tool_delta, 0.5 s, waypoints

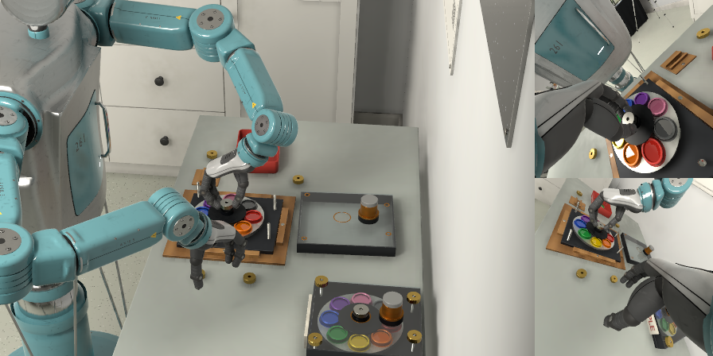R -102 1057 1237, 0 100 0, 67 0 74, 70, tips 15 4 125, 24 89 126, 6 89 125. L -93 1084 1487, 0 100 -1, 99 0 -15, 20, tips 15 -29 124, 24 -64 126, 7 -64 125. Base. Camera 1150, 0 57 82, 100 1 0

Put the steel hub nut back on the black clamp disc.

R500500500t500500500i500500500m500500500 L500498500501500578484t500488497i499507498m500504498 B500500500
